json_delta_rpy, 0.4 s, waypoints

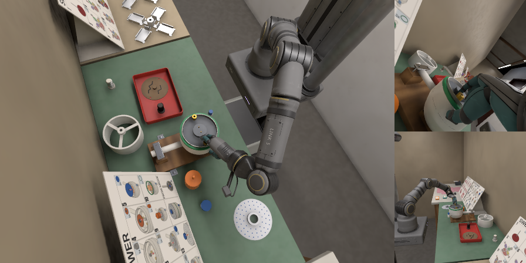R 425 260 127, 15 -45 -88, 27 -84 48, 25, tips 13 13 105, 13 65 105, 5 37 62. Base. Camera 575 450 804, -19 -33 -92, -93 37 5

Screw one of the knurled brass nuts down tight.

{"arm": {"position": {"x": -14.5, "y": 10.7, "z": 0.4}, "rotation": {"roll": -0.5, "pitch": 0.1, "yaw": 0.0}, "grip": 0.31, "thumb": {"thumb_x": 0.0, "thumb_y": 0.5, "thumb_z": 0.0}, "index": {"index_x": 0.0, "index_y": 0.1, "index_z": 0.0}, "middle": {"middle_x": 0.0, "middle_y": 0.0, "middle_z": 0.4}}, "base": {"forward": 0.1, "left": 0.0, "turn_left": 0.0}}
